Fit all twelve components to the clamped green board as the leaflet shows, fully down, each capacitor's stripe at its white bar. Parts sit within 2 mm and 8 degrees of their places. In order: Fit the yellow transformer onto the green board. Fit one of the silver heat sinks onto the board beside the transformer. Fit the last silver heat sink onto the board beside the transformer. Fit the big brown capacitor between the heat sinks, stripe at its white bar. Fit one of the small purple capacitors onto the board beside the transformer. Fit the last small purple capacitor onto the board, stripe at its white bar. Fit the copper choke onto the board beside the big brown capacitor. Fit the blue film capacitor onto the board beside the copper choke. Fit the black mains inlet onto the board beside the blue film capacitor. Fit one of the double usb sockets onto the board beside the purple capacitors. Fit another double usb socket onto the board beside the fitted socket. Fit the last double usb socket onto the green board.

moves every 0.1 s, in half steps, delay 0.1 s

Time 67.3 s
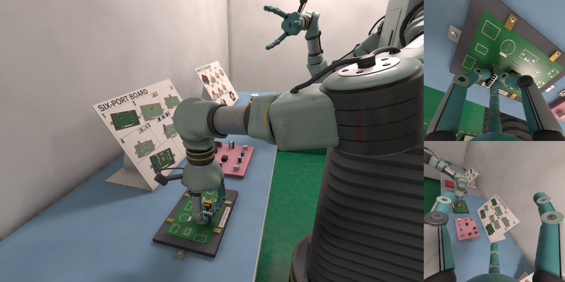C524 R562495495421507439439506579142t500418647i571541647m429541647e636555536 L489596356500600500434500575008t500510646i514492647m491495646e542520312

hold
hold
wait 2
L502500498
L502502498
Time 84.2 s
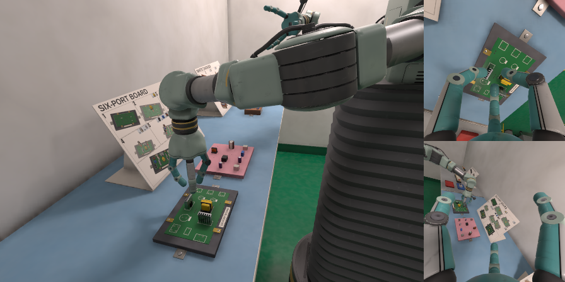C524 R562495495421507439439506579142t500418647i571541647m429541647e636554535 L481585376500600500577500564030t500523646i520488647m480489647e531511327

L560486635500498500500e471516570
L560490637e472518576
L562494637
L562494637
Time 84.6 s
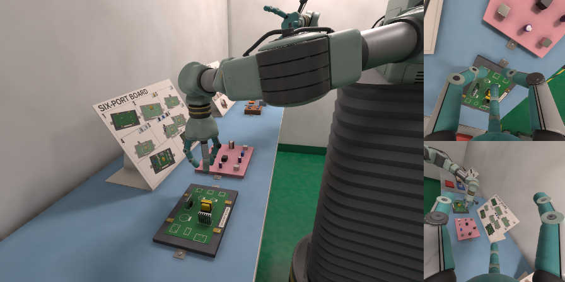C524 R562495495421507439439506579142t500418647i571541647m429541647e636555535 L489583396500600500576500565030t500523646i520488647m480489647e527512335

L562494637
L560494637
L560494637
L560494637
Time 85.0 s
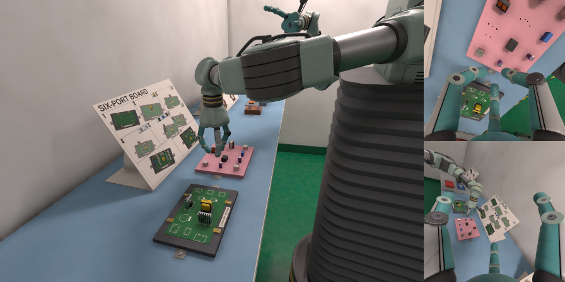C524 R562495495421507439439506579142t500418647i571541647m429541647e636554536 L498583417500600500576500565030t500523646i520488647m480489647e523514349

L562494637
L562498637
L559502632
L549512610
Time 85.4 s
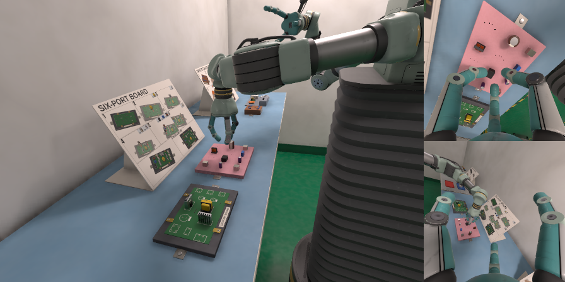C524 R562495495421507439439506579142t500418647i571541647m429541647e636554536 L507583438500600500576500565030t500523646i520488647m480489647e521515367

L538518583
L524516550
hold
L507502507502498500500
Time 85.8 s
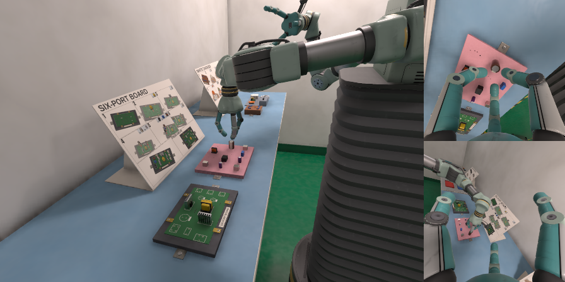C524 R562495496421507439439506579142t500418647i571541647m429541647e636554536 L513585451500600499576500565030t500523646i520488647m480489647e523517381

hold
hold
L500498498500500500500
hold
hold
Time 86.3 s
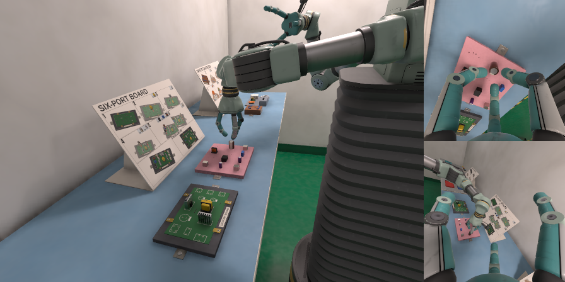C524 R562495495421507439439506579142t500418647i571541647m429541647e636554536 L513586452500600500576500565030t500523646i520488647m480489647e523517382

L501518496e505522505
L501538496
L501550496
L500546498
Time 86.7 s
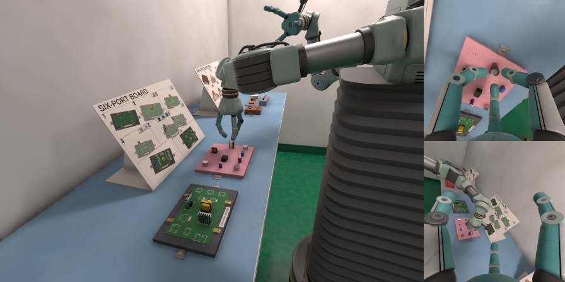C524 R562495495421507439439506579142t500418647i571541647m429541647e636554536 L513588452500600500576500565030t500523646i520488647m480489647e523519382

L500530498
L502516498
hold
hold
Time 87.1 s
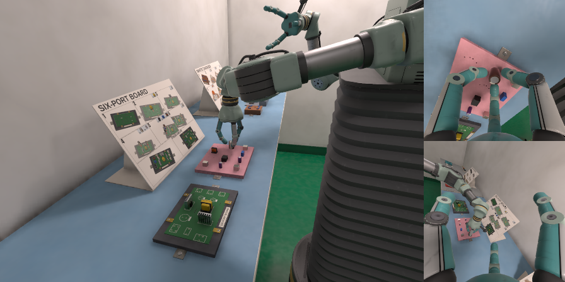C524 R562495495421507439439506579142t500418647i571541647m429541647e636554536 L513594452500600500576500565030t500523646i520488647m480489647e524523383

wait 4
L501498496
hold
hold
L501498496t500496500i496503500m505502500
hold
Li496503500m505503500
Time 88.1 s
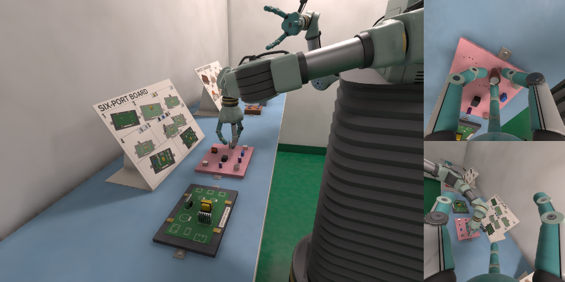C524 R562495495421507439439506579142t500418647i571541647m429541647e636554536 L513594451500600500576500565029t500522646i519489647m481489647e524524383

Lt500496501i495502500m505503500
Lt500496501i496502500m505503500
Lt500501500i498501500m501501500
Lt500497498i496503498m505503497
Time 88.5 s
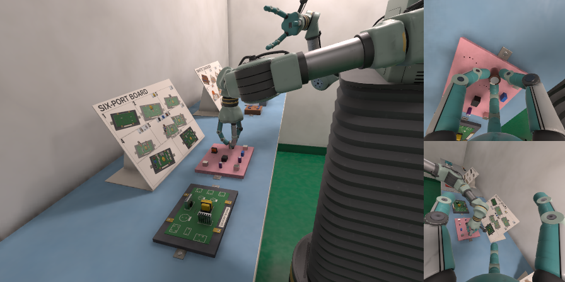C524 R562495495421507439439506579142t500418647i571541647m429541647e636554536 L513594451500600500576500565019t500518647i515491647m485491648e524524383

Lt500494496i492505495m509506494
Lt500493497m509505495
Li492504496
Lm507504496
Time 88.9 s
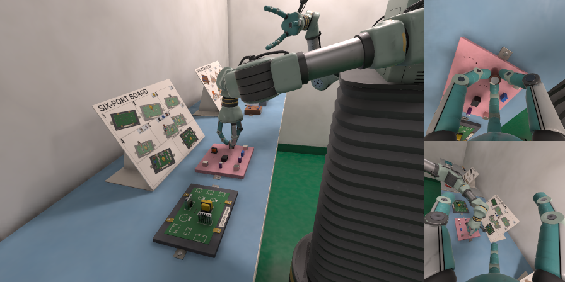C524 R562495495421507439439506579142t500418647i571541647m429541647e636555536 L512594451500600500576500565017t500518646i515492646m487492646e524524383

hold
hold
L501486496
L501474496
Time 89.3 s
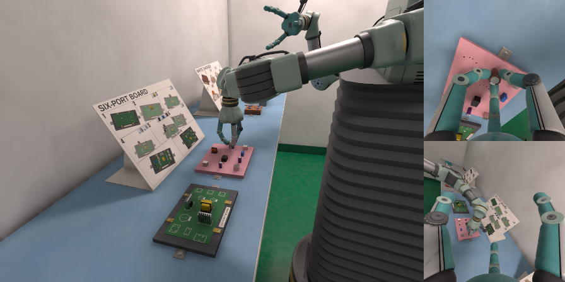C524 R562495495421507439439506579142t500418647i571541647m429541647e636554536 L513594451500600500576500565017t500518646i514492646m486492646e524524383

L501454496
L501442496500498500500
L498442489500484500500
L494450478500468500500
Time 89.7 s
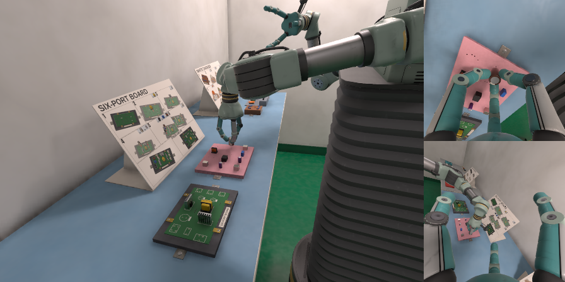C524 R562495495421507439439506579142t500418647i571541647m429541647e636554536 L512589451500600500576500565017t500518646i514492646m486492646e523520382

L486464458500456500500
L474474436500450500500
L464484407500448500500
L455490382500446500500e499506398
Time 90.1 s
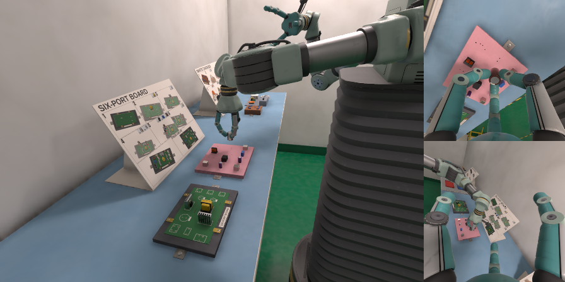C524 R562495495421507439439506579142t500418647i571541647m429541647e636554536 L511583447500600500562500578017t500518646i514492646m486492646e522517377

L450496367500446500500m506505497e505512387
L447496360500446500500e510508384
L445498358500446500500
L443498358500446500500
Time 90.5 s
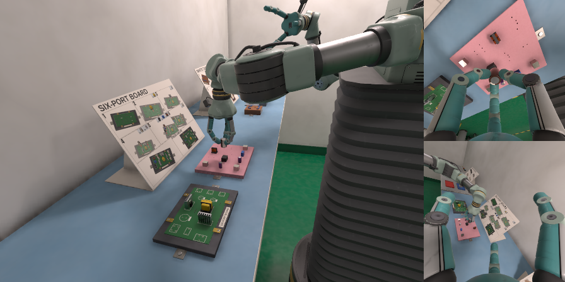C524 R562495495421507439439506579142t500418647i571541647m429541647e636554536 L503582428500600500538500593018t500518646i514492646m486492646e522518360

L445498358500446500500
L445498358500446500500
L445498358500446500500
L445496358500446500500
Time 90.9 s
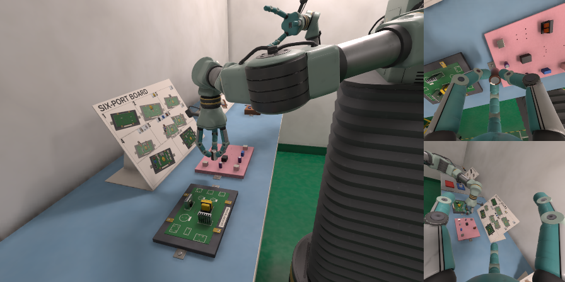C524 R562495495421507439439506579142t500418647i571541647m429541647e636555536 L494582407500600500510500599018t500518646i514492646m486492646e525518344

L445496358498446500500
L445498358498446500500
L445498358498446502500
L447498362500446502500
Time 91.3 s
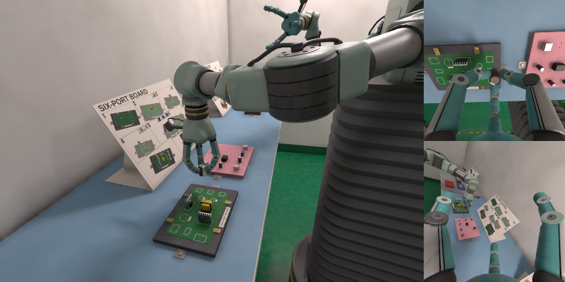C524 R562495495421507439439506579142t500418647i571541647m429541647e636555536 L486582385501600500482500598018t500518646i514492646m486492646e530516331

L452500376500446502500
L461504394500446502500
L471514421500446500500
L482522447500448500500
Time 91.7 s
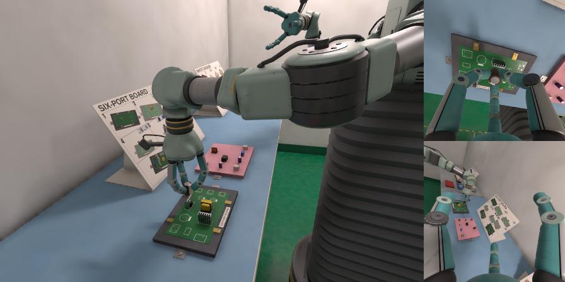C524 R562495495421507439439506579142t500418647i571541647m429541647e636555536 L477583366500600500455500589018t500518646i514492646m486492646e534516323

L490528469500462500500
L497530485
L501522496
hold
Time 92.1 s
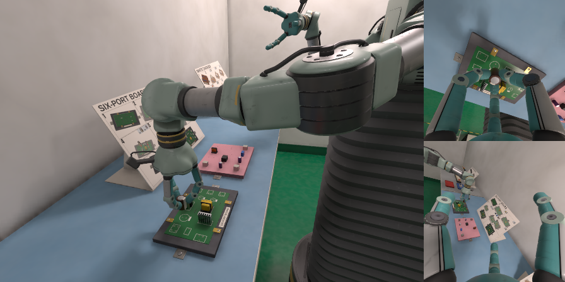C524 R562495495421507439439506579142t500418647i571541647m429541647e636555536 L475587359501600500436500577018t500518646i514492646m486492646e534518322

hold
hold
hold
hold
Lt500493497i494505497
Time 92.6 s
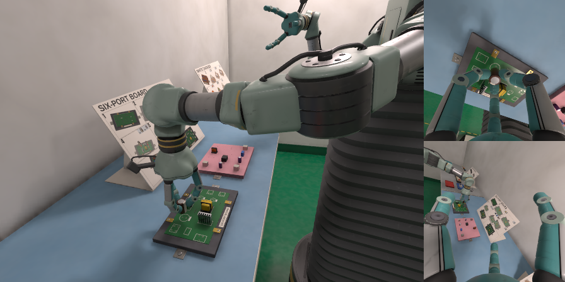C524 R562495495421507439439506579142t500418647i571541647m429541647e636555536 L475589359500600500435500576018t500518646i514492646m486492646e535519323

hold
L504496503
hold
Lt500494497i494504497m505504498
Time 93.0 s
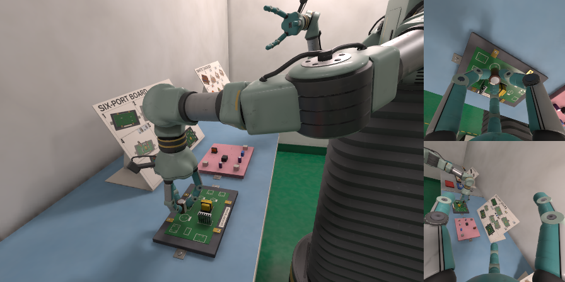C524 R562495495421507439439506579142t500418647i571541647m429541647e636555536 L475589359500600500435500576018t500518646i515493646m486492646e535519323

Lt500495498i496503498m504503499
Lm504503498
hold
hold
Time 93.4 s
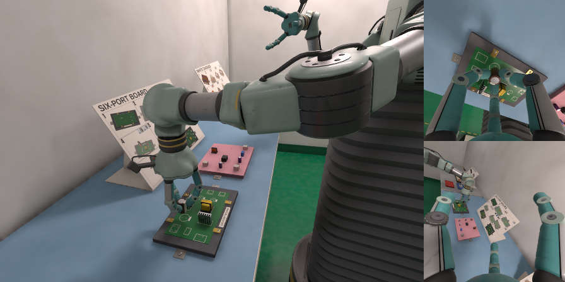C524 R562495495421507439439506579142t500418647i571541647m429541647e636555536 L475589359500600500435500576018t500518646i515492646m486492647e534519323

L502508498
L502520498
L504524499
L506520499
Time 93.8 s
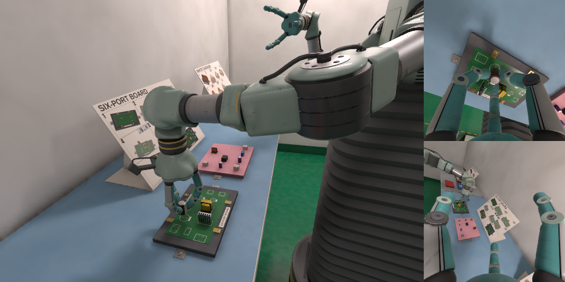C524 R562495495421507439439506579142t500418647i571541647m429541647e636555536 L475591359500600500435500576018t500518646i515492646m486492647e535519323

L508514500
L508510502
L506506501
hold
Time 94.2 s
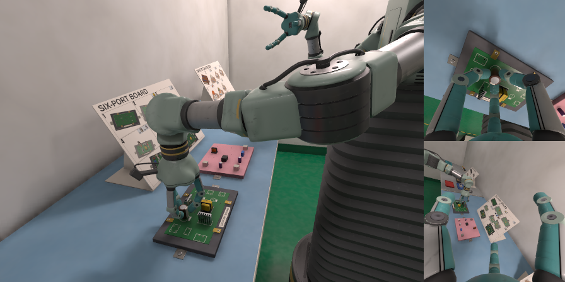C524 R562495495421507439439506579142t500418647i571541647m429541647e636555536 L475594359500600500435500576018t500518646i515492646m486492647e535521323

hold
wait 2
L502498500
L502500500
hold
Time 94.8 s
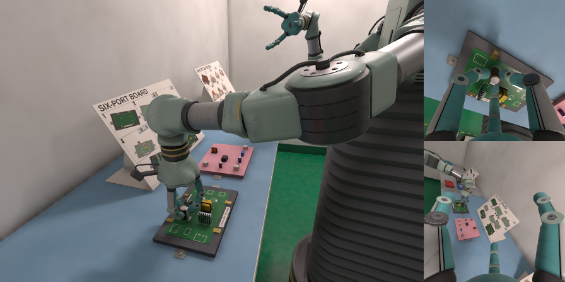C524 R562495495421507439439506579142t500418647i571541647m429541647e636555536 L475594359500600500435500576018t500518646i515492646m486492647e535521323

L502502500
hold
hold
hold
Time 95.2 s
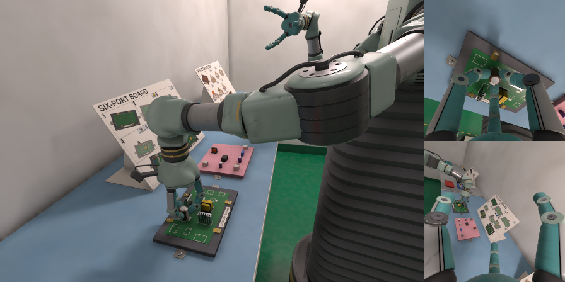C524 R562495495421507439439506579142t500418647i571541647m429541647e636555536 L475595359500600500435500576018t500518646i515492646m486492647e535521323

Lt500497499i498502499m502502499
L502496498t500499500i499500500m500500501
Lt500502500i501499500m499499500
L502494498t500503500i503499500m498499500
Lt500504500i504498500m497498500
Lm497498500
Lt500501500m496498500
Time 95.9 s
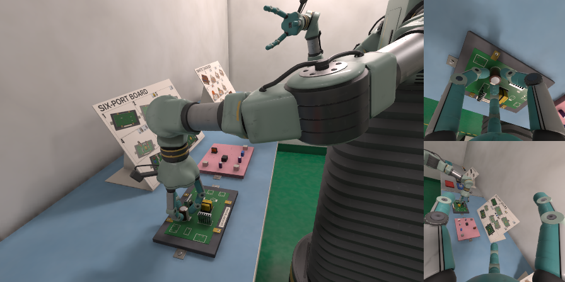C524 R562495495421507439439506579142t500418647i571541647m429541647e636555536 L475594359500600500435500576025t500522647i518491647m483490647e535521323

Li501499500
Li501499500
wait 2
L504486501
L504472501t500501500
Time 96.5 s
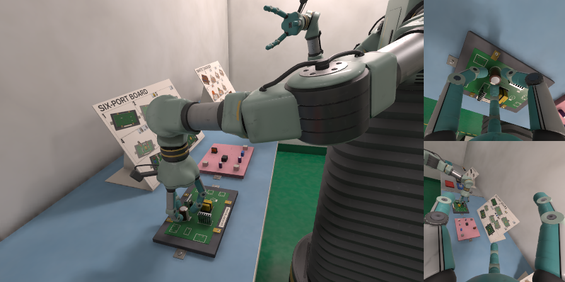C524 R562495495421507439439506579142t500418647i571541647m429541647e636555536 L475594359500600500435500576029t500522647i520489647m480489647e535521323

L504454501
L504442503500498500500
L507442514500494500500
L514450529500488500500
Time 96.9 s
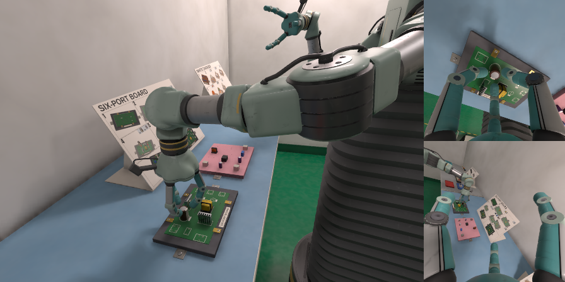C524 R562495495421507439439506579142t500418647i571541647m429541647e636555536 L475589359500600500435500576030t500523647i520489647m480489647e535519322

L528466561500476500500
L543478590500464500500
L552488615500456500500e481522541
L560494627500450500500
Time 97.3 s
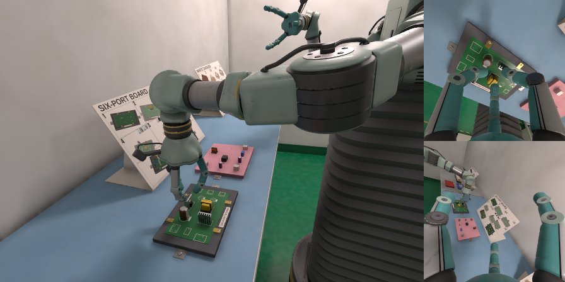C524 R562495495421507439439506579142t500418647i571541647m429541647e636555536 L478583366500600500428500569030t500523647i520489647m480489647e534517323

L560498635500448500500
L562500635500446500500
L562502635500446500500
L562502635500446500500
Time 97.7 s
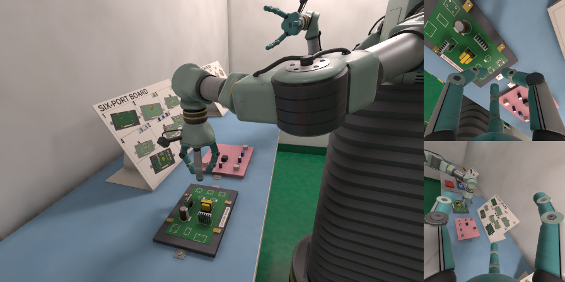C524 R562495495421507439439506579142t500418647i571541647m429541647e636555536 L487583386500600500412500547030t500523647i520489647m480489647e531521330

L561506633500446500500
L558510626500450500500
L548518604500458500500
L538522575500470500500
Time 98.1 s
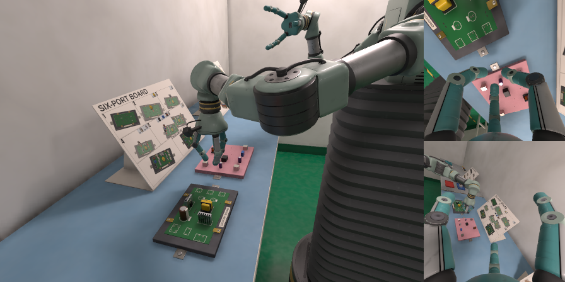C524 R562495495421507439439506579142t500418647i571541647m429541647e636554536 L496584406500600500402500521030t500523647i520489647m480489647e527526343

L524518544502482500500
L512510521
hold
hold
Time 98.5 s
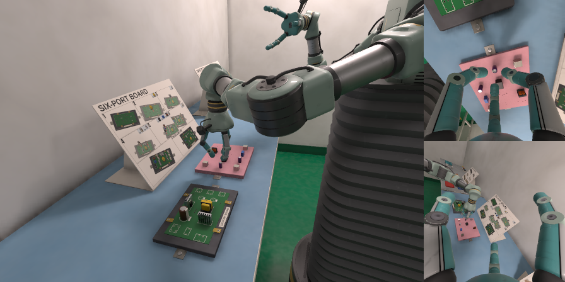C524 R562495495421507439439506579142t500418647i571541647m429541647e636554536 L500587416500600500400500508030t500523647i520489647m480489647e527530350

hold
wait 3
L501498496
hold
hold
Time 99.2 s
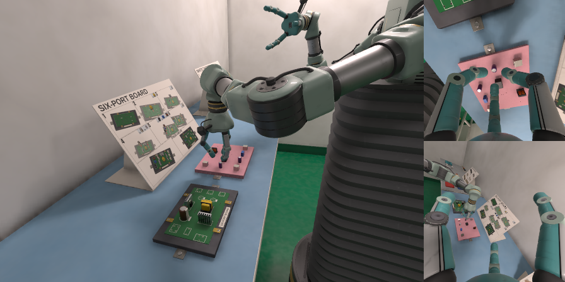C524 R562495495421507439439506579142t500418647i571541647m429541647e636555536 L500588416500600500400500508030t500523647i520489647m480489647e527530350

hold
L502498498
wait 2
L502520498t500495500i496502500m505502500
L502540498
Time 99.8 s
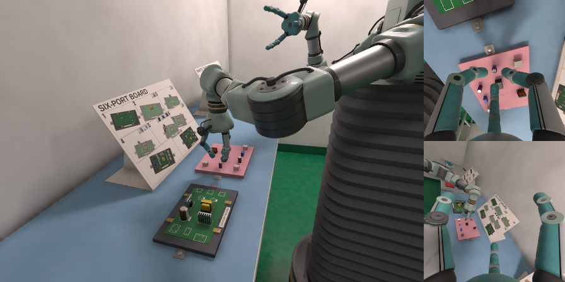C524 R562495495421507439439506579142t500418647i571541647m429541647e636555536 L500588416500600500400500508030t500523647i520489647m480489647e527530350

L502552498t500499500i499500500m502501500
L502546500t500496498i494503497m506504497e504518511
L502530500t500499500i499501500m501501500
hold
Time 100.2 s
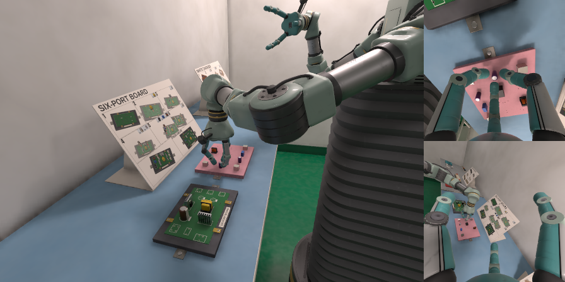C524 R562495495421507439439506579142t500418647i571541647m429541647e636555536 L500595416500600500400500508019t500518646i515491646m485492646e528533351

Lt500500501i501499501
hold
L502498498
hold
Lt500496500i497502500m504502500
Lt500495500i496502500m505503500
Lt500495500i496502500m505503499
